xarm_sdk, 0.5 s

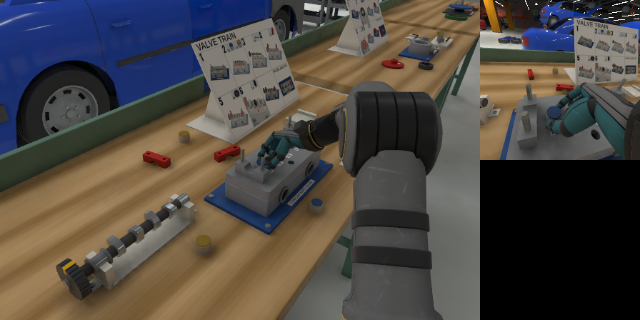R 459 -349 941, 30 53 -79, 86 -51 -2, 14, tips 13 21 104, 14 57 106, 6 38 52. Base. Camera 81 190 1388, 53 -64 -56, -76 -65 3
arm.set_servo_cartesian([459.1, -349.0, 941.3, -178.8, -37.4, 58.8])
arm.set_gripper_position(145)
arm.move_thumb(13.4, 21.2, 104.2)
arm.move_index(14.2, 56.7, 105.5)
arm.move_middle(5.7, 38.3, 52.4)
base.move(0.0, 0.0, 0.0)

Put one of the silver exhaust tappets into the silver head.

arm.set_servo_cartesian([459.2, -349.2, 941.0, -178.8, -37.4, 58.7])
arm.set_gripper_position(276)
arm.move_thumb(13.1, 10.6, 104.3)
arm.move_index(13.9, 68.9, 105.5)
arm.move_middle(5.7, 37.3, 55.9)
